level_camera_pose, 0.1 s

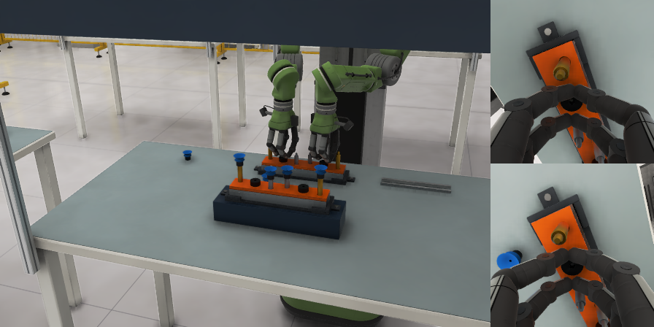R 100 658 1485, 0 100 0, 65 0 76, 0, tips 18 -10 142, 18 3 144, -18 6 143, -18 -7 143. L 224 657 1441, 0 100 0, -66 0 -75, 0, tips 18 7 142, 18 -4 144, -18 -6 143, -18 5 143. Base. Camera 726, -1 42 91, 100 3 0
R525665621500600500565500576000t500500500i500500500m500500500r500500500 L556664610500600500434500425000t500500500i500500500m500500500r500500500 B500500500

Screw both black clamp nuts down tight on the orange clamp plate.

R525665621500600500522500598002t500499501i500501500m500499500 L556664610500600500478500402000t500476485i500533473m500533474r500466473
